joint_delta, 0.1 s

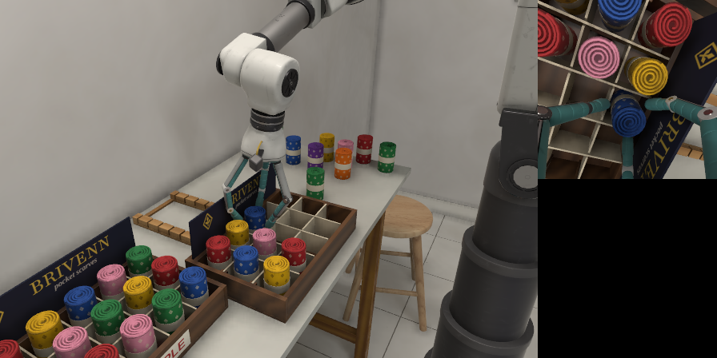R joints 80 16 -110 96 -113 69 -84, 440 43 75, 16 -1 -99, 98 -13 16, 54, tips 0 -33 199, 28 17 200, -29 17 199. Torso joints 492. Base. Camera 28 640 531, 48 -75 -46, -85 -53 -2

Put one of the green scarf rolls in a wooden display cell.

R523509512523519518501500t500500500i500500500m500500500 B500500500
